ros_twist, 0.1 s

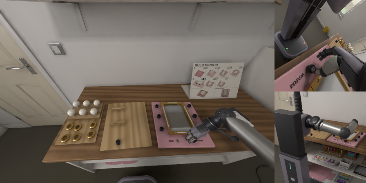R 307 -322 62, -1 0 -100, -22 98 0, 33, tips 13 17 104, 20 62 106, 5 63 105, -8 34 55. Base. Head -3 43. Camera 133 -6 600, 73 -4 -68, -5 -100 0

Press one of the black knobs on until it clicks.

twist: {linear: {x: -0.010, y: 0.004, z: -0.040}, angular: {x: 0.00, y: 0.00, z: 0.00}}
gripper: {position: 0.033}
thumb: {thumb_x: 0.000, thumb_y: 0.000, thumb_z: 0.000}
index: {index_x: 0.000, index_y: 0.000, index_z: 0.000}
middle: {middle_x: 0.000, middle_y: 0.000, middle_z: 0.000}
ring: {ring_x: 0.000, ring_y: 0.000, ring_z: 0.000}
cmd_vel: {linear: {x: 0.000, y: 0.000}, angular: {z: 0.00}}
head: {pan: 0.00, tilt: 0.00}
